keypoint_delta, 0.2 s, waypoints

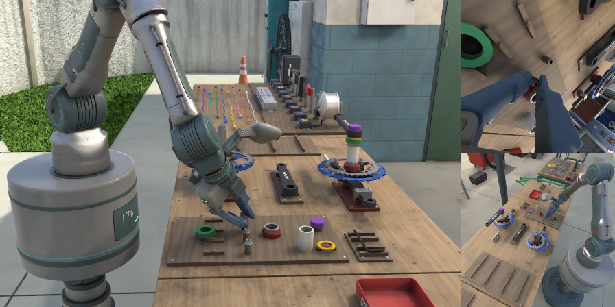R 37 473 988, 42 83 38, 61 -56 56, 13. Base. Camera 513, 0 32 95, 100 0 0

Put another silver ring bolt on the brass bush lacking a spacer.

R500483499502497503497502498 B500500500
